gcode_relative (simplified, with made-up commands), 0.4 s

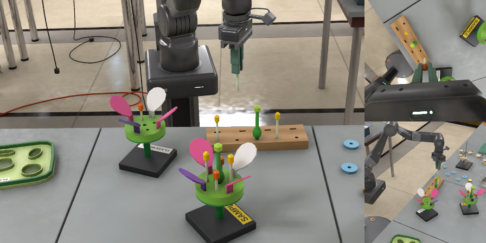R 654 116 274, 0 0 -100, 87 -49 0, 13. Camera 1963 -106 878, -87 5 -50, 9 99 -6

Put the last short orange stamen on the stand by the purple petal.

G91 G1 X9.4 Y-104.2 Z5.3 A0.0 B-0.1 C-0.2 S10.1
